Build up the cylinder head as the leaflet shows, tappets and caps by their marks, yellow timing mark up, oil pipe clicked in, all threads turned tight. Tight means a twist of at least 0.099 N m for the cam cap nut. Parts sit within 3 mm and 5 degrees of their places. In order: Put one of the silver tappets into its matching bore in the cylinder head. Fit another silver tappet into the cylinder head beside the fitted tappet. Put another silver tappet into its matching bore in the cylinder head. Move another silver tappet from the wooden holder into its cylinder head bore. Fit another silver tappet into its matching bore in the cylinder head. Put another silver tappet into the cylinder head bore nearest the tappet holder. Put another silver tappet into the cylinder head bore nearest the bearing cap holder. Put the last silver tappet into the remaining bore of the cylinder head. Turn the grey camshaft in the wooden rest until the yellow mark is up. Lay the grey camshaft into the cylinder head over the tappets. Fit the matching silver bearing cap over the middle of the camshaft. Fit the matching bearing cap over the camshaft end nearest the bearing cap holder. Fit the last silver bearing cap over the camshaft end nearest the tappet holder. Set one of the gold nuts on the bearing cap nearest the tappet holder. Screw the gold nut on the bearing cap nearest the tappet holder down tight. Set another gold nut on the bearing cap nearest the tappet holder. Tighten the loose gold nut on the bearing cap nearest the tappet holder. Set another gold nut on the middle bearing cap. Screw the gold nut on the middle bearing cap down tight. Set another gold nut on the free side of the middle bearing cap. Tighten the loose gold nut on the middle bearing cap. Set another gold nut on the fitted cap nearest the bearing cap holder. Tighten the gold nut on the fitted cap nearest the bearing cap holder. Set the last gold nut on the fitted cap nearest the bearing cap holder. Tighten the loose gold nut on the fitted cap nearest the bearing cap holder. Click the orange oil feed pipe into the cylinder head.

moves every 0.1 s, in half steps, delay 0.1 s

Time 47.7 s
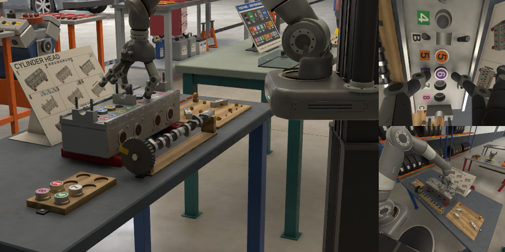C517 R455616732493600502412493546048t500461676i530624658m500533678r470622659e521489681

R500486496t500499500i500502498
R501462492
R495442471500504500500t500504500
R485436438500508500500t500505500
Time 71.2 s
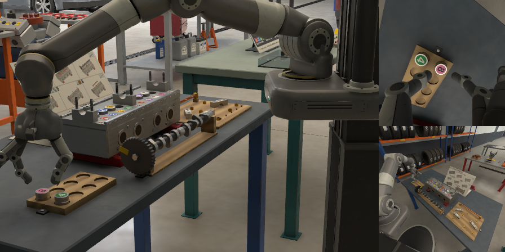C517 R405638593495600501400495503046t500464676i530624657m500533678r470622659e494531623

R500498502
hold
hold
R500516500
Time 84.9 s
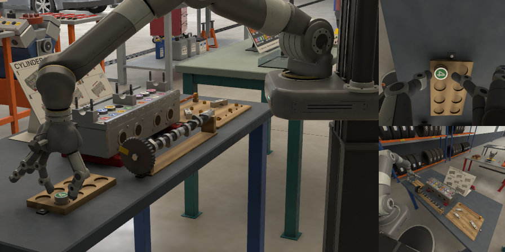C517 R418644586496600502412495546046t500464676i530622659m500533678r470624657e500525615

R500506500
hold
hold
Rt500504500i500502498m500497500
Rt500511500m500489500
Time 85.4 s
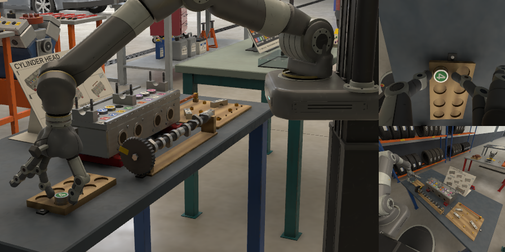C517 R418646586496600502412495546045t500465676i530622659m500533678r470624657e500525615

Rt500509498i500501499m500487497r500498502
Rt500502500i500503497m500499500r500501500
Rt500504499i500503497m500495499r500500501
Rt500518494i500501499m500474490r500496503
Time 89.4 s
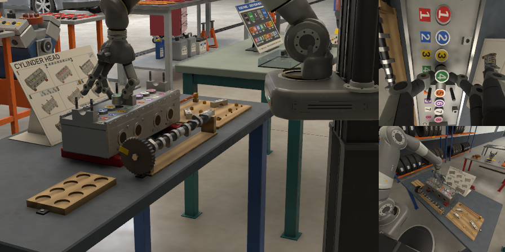C517 R441612705495600502412495546027t500474675i530606672m500524677r470594676e519488670

hold
hold
R502506502
R504512502498500502500
R502512500
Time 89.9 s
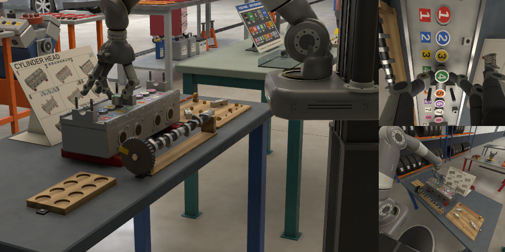C517 R441613705495600502412495546027t500474675i530606672m500524677r470594676e518488670

R500510500
R500510498
R500510500
R500506500
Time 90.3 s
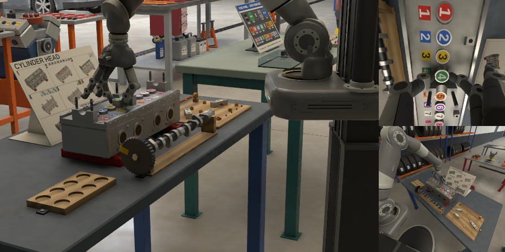C517 R441616705495600502412495546027t500474675i530606672m500524677r470594676e518489671

hold
hold
hold
Rt500518493i500501499m500471488
Rt500500499i500501500m500499500
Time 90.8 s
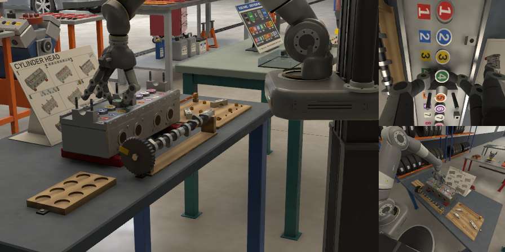C517 R441617705495600502412495546027t500474675i530606672m500524677r470594676e517489671

Rt500498500m500501500
Rt500498500i500501499m500502500
Rt500497500m500502500
Rt500495500i500505497m500505500r500509496
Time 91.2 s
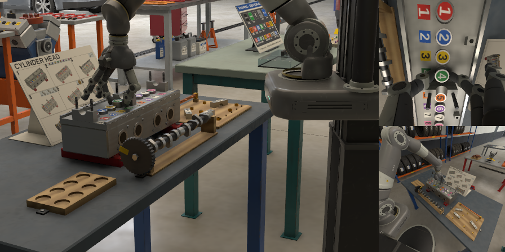C517 R441617705495600502412495546033t500471675i530606672m500527677r470594676e517489671

Rt500494501i500512492m500505500r500517491
Rt500496501i500512491r500517491
Ri500511491r500516489
Ri500509492m500501501r500514489
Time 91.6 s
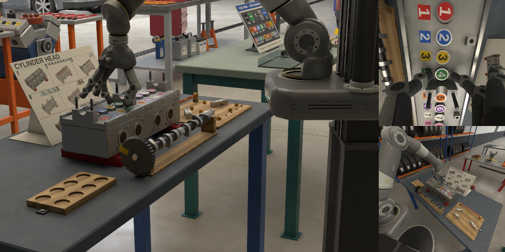C517 R441617705495600501412495546043t500466675i530615665m500532677r470610668e517489671

Ri500509492r500512491
R500498500t500499500i500509492
Rr500504497
R500498500i500505496
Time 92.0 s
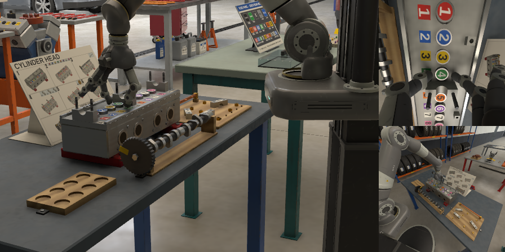C517 R441616705495600501412495546044t500466676i530619662m500533678r470623658e517489671

R500486500i500504496
R500464498500498500500
R507450477500484500500i500501499
R514450443500462498500
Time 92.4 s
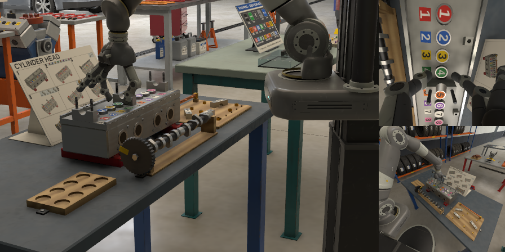C517 R441611704494600501411494544045t500465676i530625657m500533678r470625657e521486670

R517452415500444496500
R519458401500434496500
R524464396500430496500
R524470392500428496500
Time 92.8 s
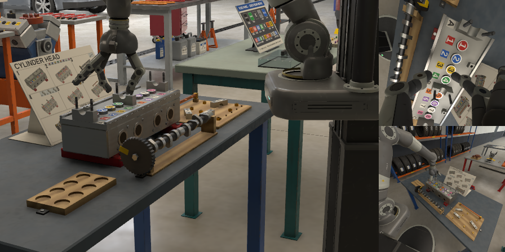C517 R445602688496600500400496508045t500465676i530625657m500533678r470625657e529481666

R522488392500428496500
R522516396500430496500
R521540400500432496500
R521554404500436498500
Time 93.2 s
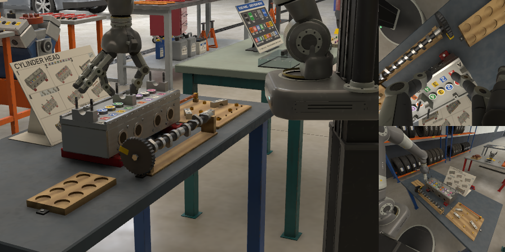C517 R450600664498600499411498454045t500465676i530625657m500533678r470625657e534477661

R518558411500440498500
R517556417500444498500
R513548435500458500500
R508538461500474500500
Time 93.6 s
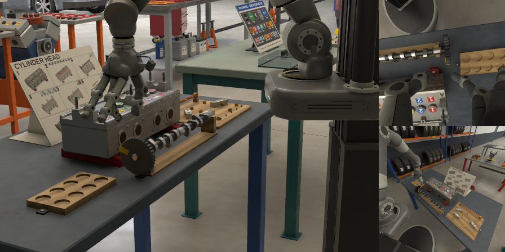C517 R455613642500600500446500416045t500465676i530625657m500533678r470625657e528481656

R504524482500488500500
R503512494
R502502500498500502500e503498494
hold
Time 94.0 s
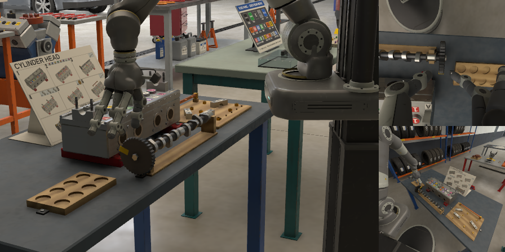C517 R455618638500600501454501411045t500465676i530625657m500533678r470625657e526482655

R500498500500500500500
hold
hold
R500514502t500504501m500494500
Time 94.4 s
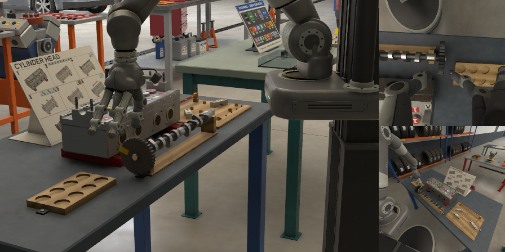C517 R455618638500600500454500411045t500465676i530625657m500533678r470625657e526482655

R500528502
R500536502t500505500m500494500
R500538500t500506500m500496500
R500532500t500505499m500493498
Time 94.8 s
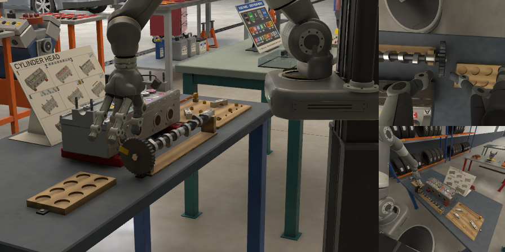C517 R455623639500600500454500411036t500468676i530625657m500527678r470625657e523484654

R500524500t500514495i500495504m500479492r500497503
R500514500t500504499i500499500m500494498r500499500
Rt500500501i500501499m500505502r500500499
Rm500511504r500503497
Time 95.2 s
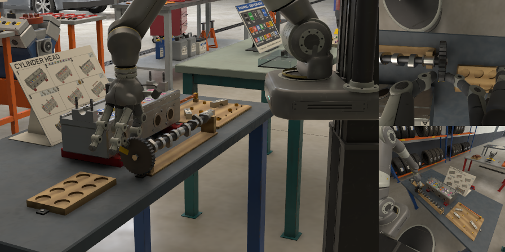C517 R455629638500600500454500411016t500477674i530622659m500516675r470621660e520486654

Rr500503497
Rt500503501m500497501r500505496
Rt500505500m500495500
Rm500494500
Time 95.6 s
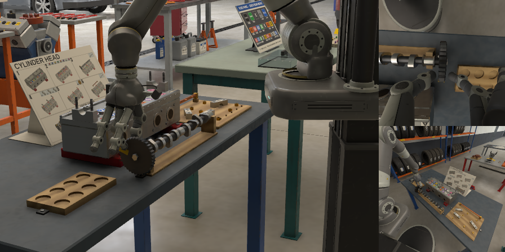C517 R455629639500600500454500411027t500474676i530625657m500525678r470620661e520486654

Rt500501499m500498499
Rt500509497i500497503m500485495r500500499
Rt500503500i500500501m500497500r500502498
Rt500510496i500497503m500485494r500500499
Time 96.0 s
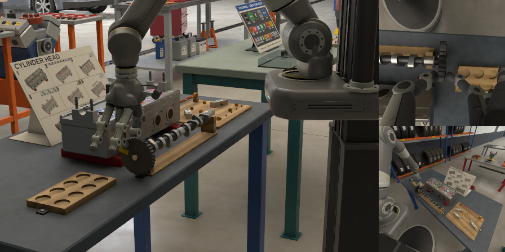C517 R455629639500600500454500411015t500479675i530625657m500518677r470623659e520486654

Rt500520491i500496504m500470485r500499501
Rt500525488i500491507m500463479r500495504
R502496498t500521490i500491507m500468482r500493505
R506494497t500521491i500492506m500469484r500492506
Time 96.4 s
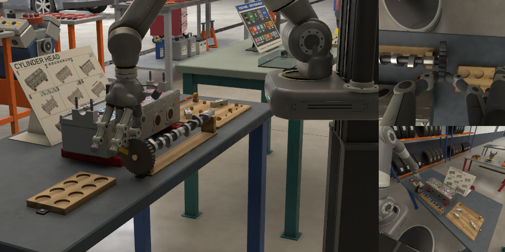C517 R455629639500600500454500411010t500482675i530620662m500515677r470618663e520486654

R511492495t500519492i500492505m500472486r500492506
R517490492t500518493i500492505m500473487r500492505
R523490489t500517493i500492505m500474488r500496503
R528492485t500516494i500492505m500476489
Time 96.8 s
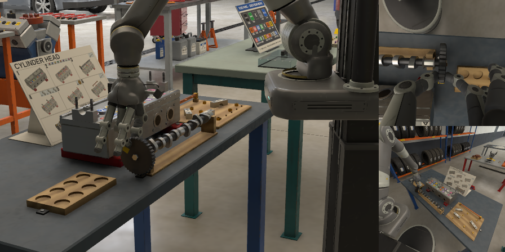C517 R457628638500600500454500411010t500482675i530609669m500515677r470609670e522485654

R530498485t500514494i500492505m500478490r500498501
R530504485t500513495i500493503m500479491r500500499
R526508487t500512495i500496502m500481492
R523510489i500497501
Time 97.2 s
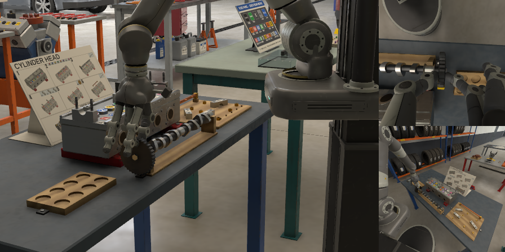C517 R463627635499600500454500411010t500482675i530600674m500515677r470603673e525483652

R517508492i500496501m500482492
R511506495t500511496
Ri500498501m500483493
hold
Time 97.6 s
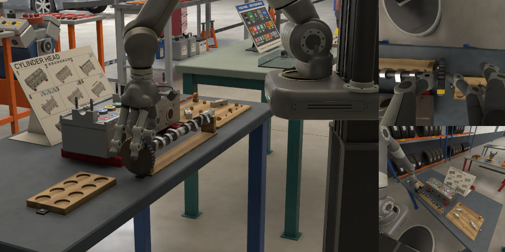C517 R466629633500600500454500411010t500482675i530595676m500515677r470602674e525482652

hold
Rt500506498m500491497r500503498
Rt500500499m500499500r500501500
R500498500t500498500m500501500
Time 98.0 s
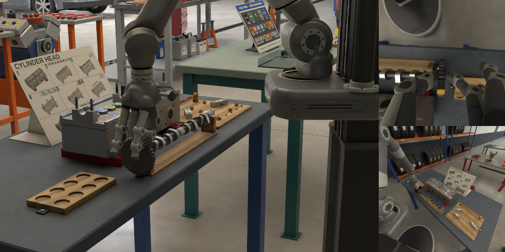C517 R466629633500600500454500411011t500481675i530595676m500516677r470601674e525482652

R500494500t500497500m500502500
R502476502500502500500t500497500m500503500
R503454508500510500500t500495500i500508496m500506500r500507496
R511444531500536500500t500495500i500517491m500506500r500513491
